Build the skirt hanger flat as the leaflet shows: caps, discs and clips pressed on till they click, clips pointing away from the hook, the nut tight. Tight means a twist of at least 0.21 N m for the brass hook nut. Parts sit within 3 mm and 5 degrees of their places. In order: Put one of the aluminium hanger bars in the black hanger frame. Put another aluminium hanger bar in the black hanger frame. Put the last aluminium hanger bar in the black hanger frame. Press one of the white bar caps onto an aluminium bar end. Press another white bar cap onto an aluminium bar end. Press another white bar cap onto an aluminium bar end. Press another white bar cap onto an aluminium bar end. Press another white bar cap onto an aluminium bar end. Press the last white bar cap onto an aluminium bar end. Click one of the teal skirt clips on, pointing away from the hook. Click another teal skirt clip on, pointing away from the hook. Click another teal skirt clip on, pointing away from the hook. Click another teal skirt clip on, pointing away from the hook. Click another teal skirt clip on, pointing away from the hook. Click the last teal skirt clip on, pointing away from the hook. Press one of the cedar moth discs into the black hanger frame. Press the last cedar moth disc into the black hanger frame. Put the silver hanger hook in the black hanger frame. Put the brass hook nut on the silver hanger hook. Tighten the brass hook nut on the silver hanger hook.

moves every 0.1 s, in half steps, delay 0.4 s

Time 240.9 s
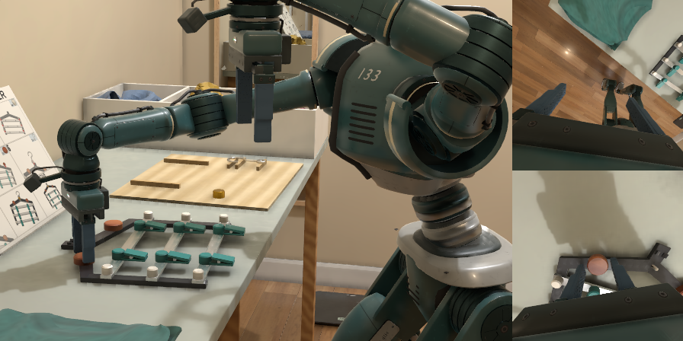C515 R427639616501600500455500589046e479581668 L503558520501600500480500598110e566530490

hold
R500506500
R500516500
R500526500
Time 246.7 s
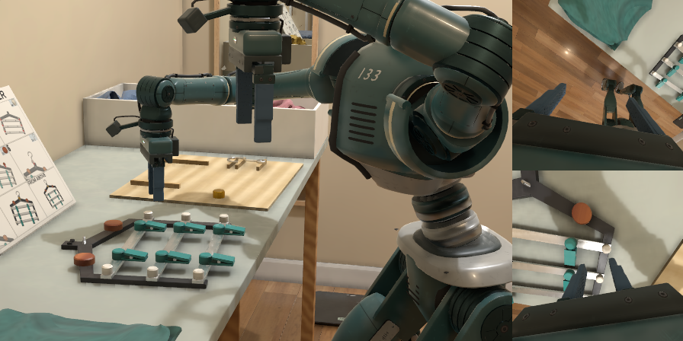C515 R454626674500600501471499596041e505576731 L503558520501600500480500598110e566530490

R547504606502516499500
R548502606500516500500
R548502606500516500500
R547502606500516500500
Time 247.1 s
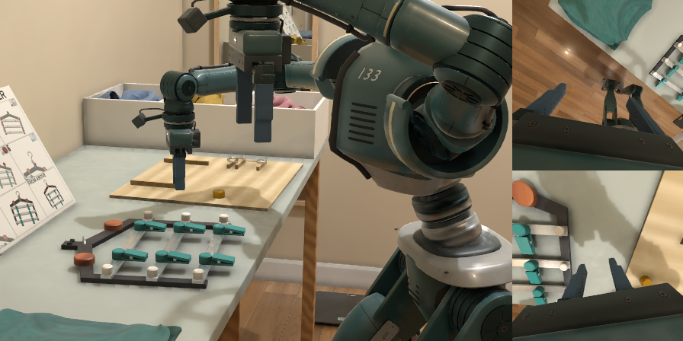C515 R466626699501600501484500599041e524568744 L503558520501600500480500598110e566530490

R547502606499516498500
R547502606500516500500e561466498
R547502606502516499500e554474497
R547502606502516499500e547478495
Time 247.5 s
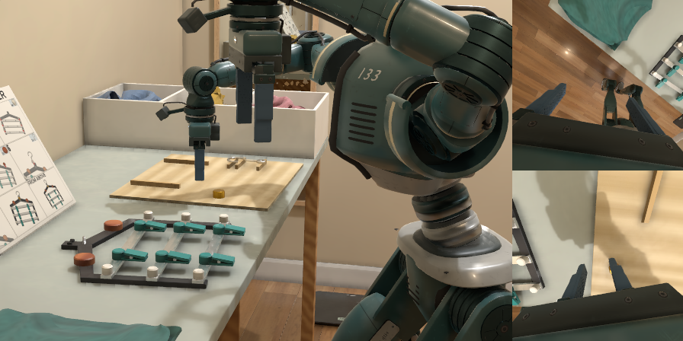C515 R476626721500600501496499600041e543556749 L503558520501600500480500598110e566530490

R546502605500514500500e538480494
R547502606500512500500e532484494
R547502606500512500500e526494496
R547502606500510500500
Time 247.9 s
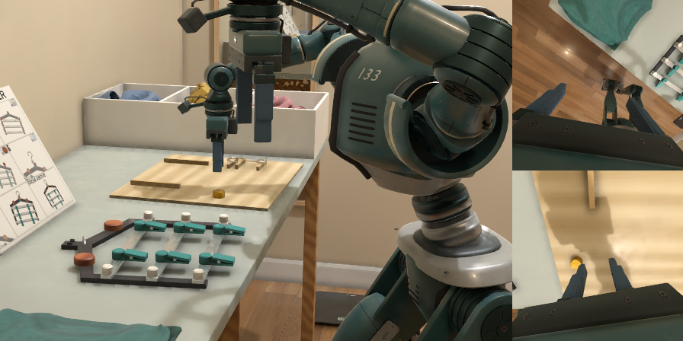C515 R486626744500600502507498600041e556548749 L503558520501600500480500598110e566530490

R545502607500510500500
R545502607502508499500
R544502605502506499500
R542502595503506501500
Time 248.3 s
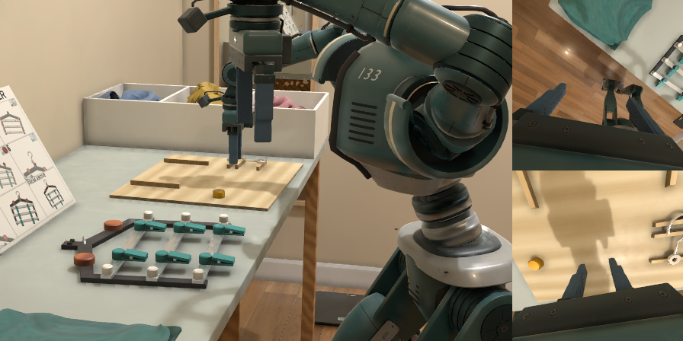C515 R495626763501600502515498599041e563545748 L503558520501600500480500598110e566530490

R536502583
R524500559500504500500
R516500537
R506500517
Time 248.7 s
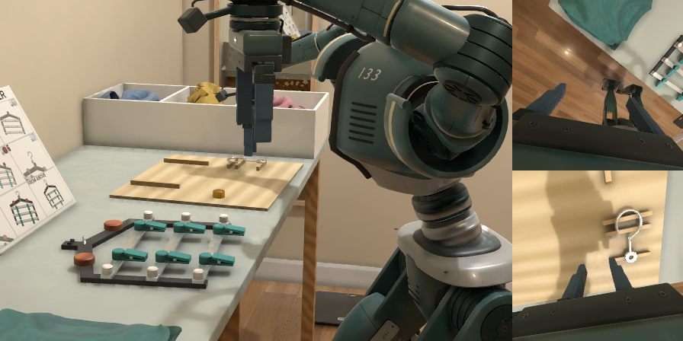C515 R505626785501600502522498598041e564546748 L503558520501600500480500598110e566530490

hold
R500500500
hold
hold
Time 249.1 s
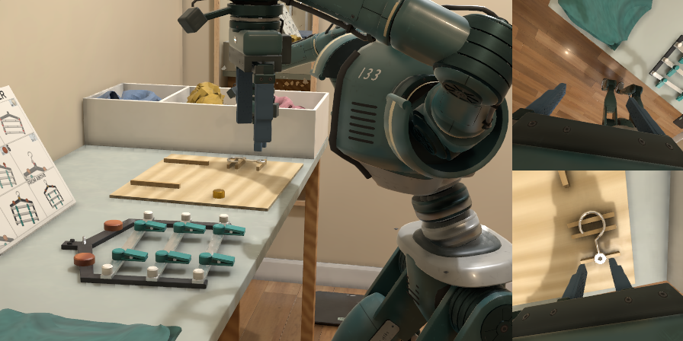C515 R512626801500600502525498597041e561549749 L503558520501600500480500598110e566530490

hold
R502528499
R501554497500498500500
R499550498
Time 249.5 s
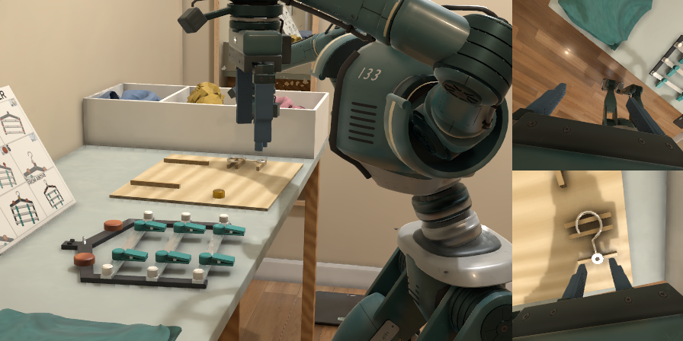C515 R512626801500600502525498597041e561549749 L503558520501600500480500598110e566530490

R499528498
R502510499
hold
hold
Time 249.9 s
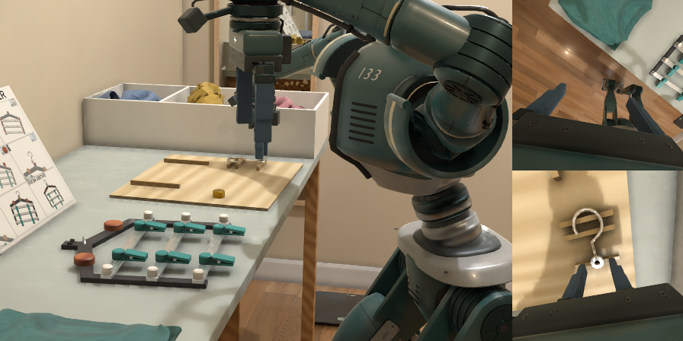C515 R513633801501600502524498597041e560551749 L503558520501600500480500598110e566530490

R498500501500500500474
hold
hold
hold
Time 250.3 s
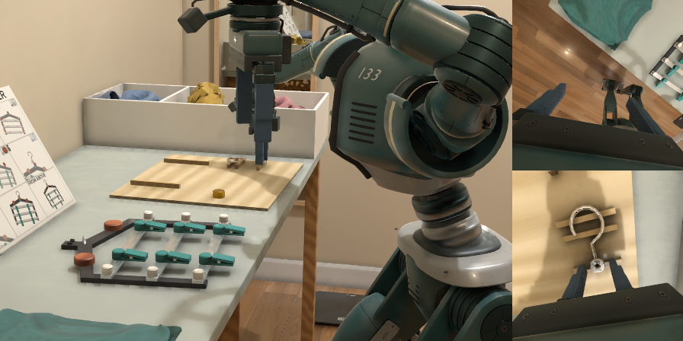C515 R513635801500600502524498597041e559552749 L503558520501600500480500598110e566530490

hold
hold
R500498500
R500488500
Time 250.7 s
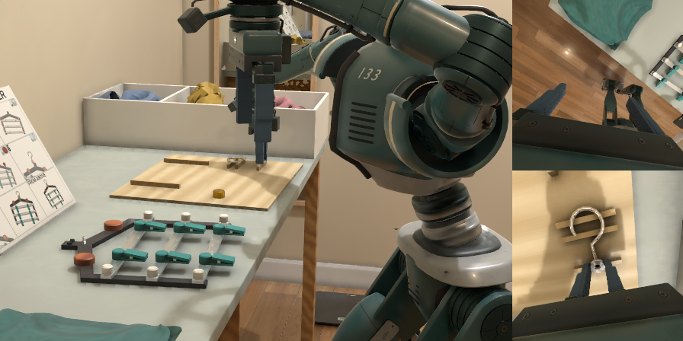C515 R513635801500600502524498597025e559552749 L503558520501600500480500598110e566530490

R501476497
R497464493
R491458482
R482468464
R473484446
R459494426
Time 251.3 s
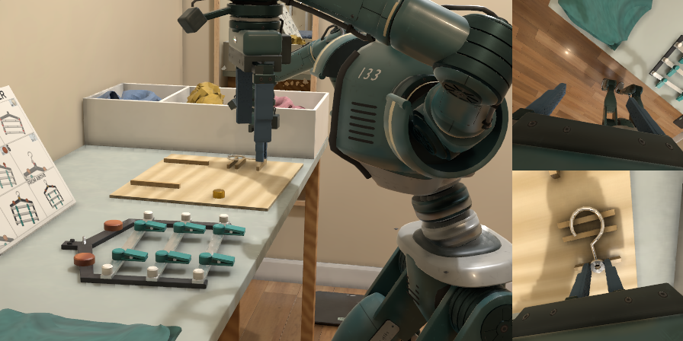C515 R513633801501600502524498597025e559551749 L503558520501600500480500598110e566530490

R452498411500498500500
R448498402
R447498398
R444498397498498501500
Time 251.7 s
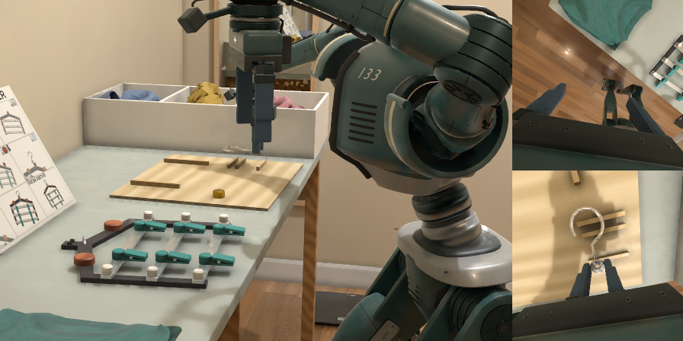C515 R509627794500600502524498597025e563547748 L503558520501600500480500598110e566530490

R444498397498496501500
R444498397
R444498397500496500500
R444498397
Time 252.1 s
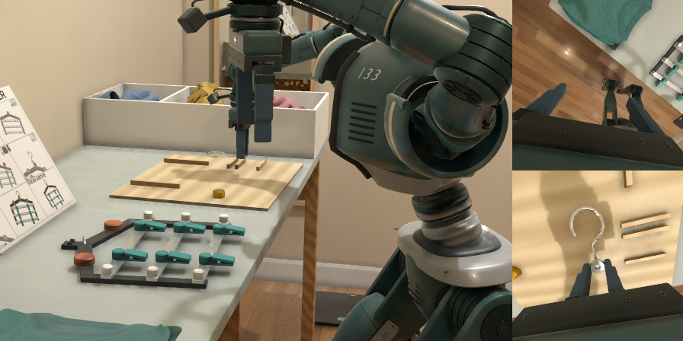C515 R498626775500600503523497597025e562545748 L503558520501600500480500598110e566530490

R445498399500496500500
R445498399
R444498397500496500500
R442498398
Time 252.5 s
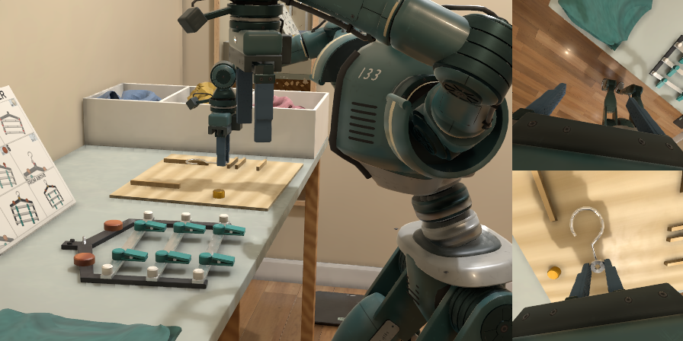C515 R486626753500600502521498598025e556547749 L503558520501600500480500598110e566530490

R442498398498496501500
R442496398498496501500
R445496399498496501500
R442498398500496500500e413548462
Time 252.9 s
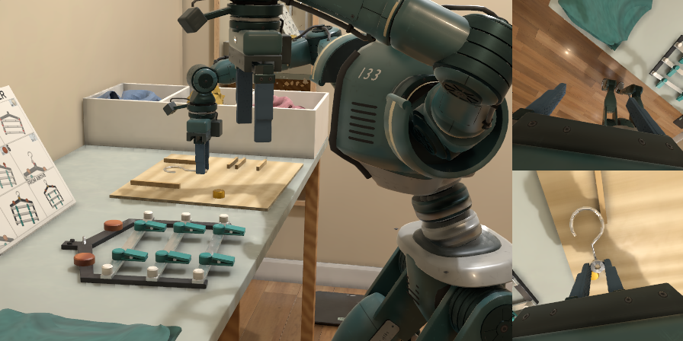C515 R474627732501600502519498598025e544555749 L503558520501600500480500598110e566530490

R442498398
R442496398501496502500
R444498397
R444498397498496501500
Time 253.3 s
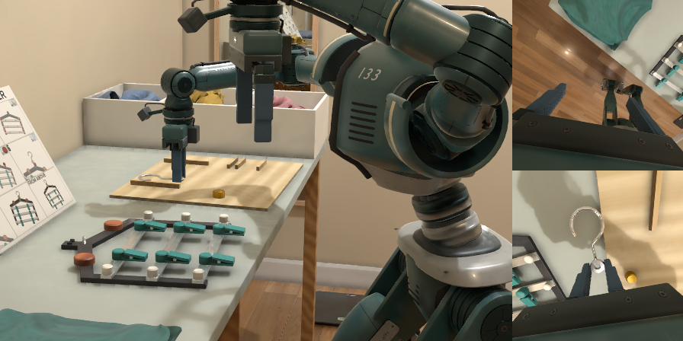C515 R462626711501600501516499599025e527567745 L503558520501600500480500598110e566530490

R444498397
R442498398501496502500
R444498397
R444498397e435498407
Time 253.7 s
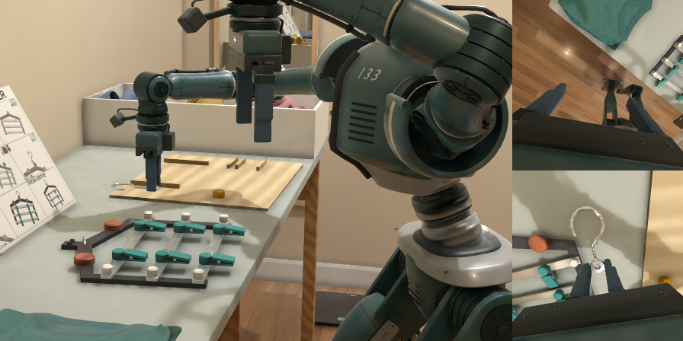C515 R451627692501600501514499599025e508575733 L503558520501600500480500598110e566530490

R445498399498498501500e442494404
R448498406
R454502417
R463512435499498503500
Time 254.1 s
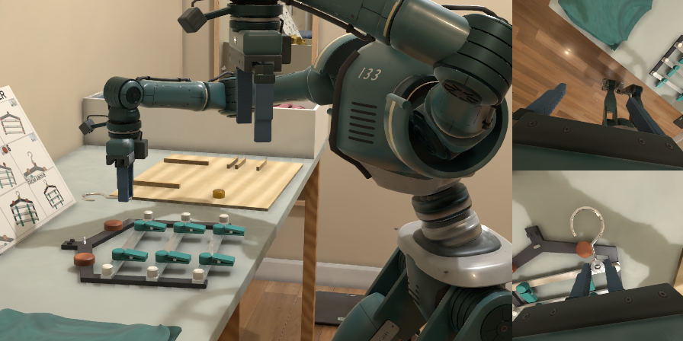C515 R438627668501600501512499599025e493579716 L503558520501600500480500598110e566530490

R473522450
R483526472
R492522486500502500500
R497514497
